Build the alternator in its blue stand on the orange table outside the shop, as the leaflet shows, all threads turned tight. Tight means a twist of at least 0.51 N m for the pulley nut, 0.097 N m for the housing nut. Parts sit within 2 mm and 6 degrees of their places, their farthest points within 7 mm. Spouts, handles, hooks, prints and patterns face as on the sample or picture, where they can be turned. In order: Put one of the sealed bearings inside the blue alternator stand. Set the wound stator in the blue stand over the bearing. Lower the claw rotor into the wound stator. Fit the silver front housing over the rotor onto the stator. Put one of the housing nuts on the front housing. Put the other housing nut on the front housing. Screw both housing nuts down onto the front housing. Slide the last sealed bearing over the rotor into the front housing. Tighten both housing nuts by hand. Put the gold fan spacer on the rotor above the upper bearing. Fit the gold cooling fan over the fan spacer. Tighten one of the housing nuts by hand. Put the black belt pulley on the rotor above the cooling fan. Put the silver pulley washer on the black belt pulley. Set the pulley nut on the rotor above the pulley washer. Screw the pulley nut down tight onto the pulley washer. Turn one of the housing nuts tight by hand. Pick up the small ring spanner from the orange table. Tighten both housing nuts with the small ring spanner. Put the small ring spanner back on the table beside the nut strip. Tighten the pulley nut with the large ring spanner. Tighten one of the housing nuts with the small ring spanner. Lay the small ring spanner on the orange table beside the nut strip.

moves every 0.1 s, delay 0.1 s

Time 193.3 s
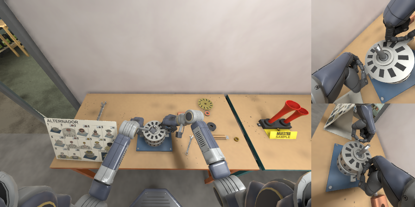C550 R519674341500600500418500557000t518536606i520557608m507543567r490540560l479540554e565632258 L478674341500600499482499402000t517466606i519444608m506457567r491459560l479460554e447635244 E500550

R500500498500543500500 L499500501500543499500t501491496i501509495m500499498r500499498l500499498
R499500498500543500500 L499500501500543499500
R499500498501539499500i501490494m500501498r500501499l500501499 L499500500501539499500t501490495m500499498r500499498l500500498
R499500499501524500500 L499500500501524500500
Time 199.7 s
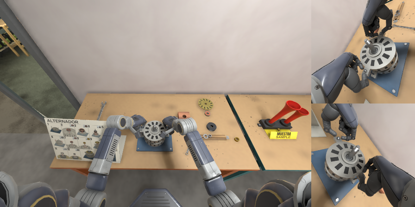C550 R519673340501600499448501586006t518532606i518562608m506544565r490542557l478541552e560634247 L478673342500600500443500418007t518470606i518439608m506455564r490457557l478459551e446634249 E500550

R500499500500457501500m500500506r500499506l501499505 L501499498500456500500m500500506r500501503l500501503
R500500501500457501500m500500504 L500499499500457500500m500500505r500499504l501501505
R499500500500457501500r500500502l500500503 L499499499501457501500m500501505r500500504
R498499499499455500500m500500502r500500502 L499499499501455501500m500500502l501500504
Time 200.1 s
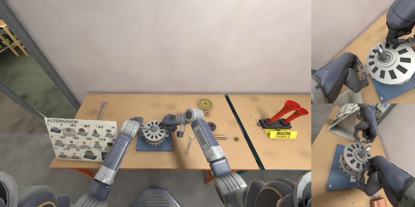C550 R519673341501600500407501537006t517531606i518563608m506543572r490541563l479539557e567631260 L478673341500600499504499400007t517469606i518437608m506456572r490459562l479461557e446635244 E500550

R498498498500451500500r500500502l500500502e513473553 L499499498501451500500m500500502r500500502
R498498498500448501500 L500499498501447500500m500500501l500500501
R499499499500447501500 L500499499500445500500r500501501
R498499499500452501500 L500499499500451500500r500501501
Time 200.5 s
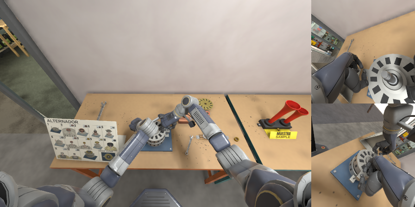C550 R518673340501600500407501464006t517531606i518563608m506543574r490541566l478539559e571621281 L478673341499600500571501429007t517469606i518437608m506457574r490459565l479461560e449633256 E500550

R499499499500472500500 L500499498500471500500
R499499498
R500499497500499500500
hold
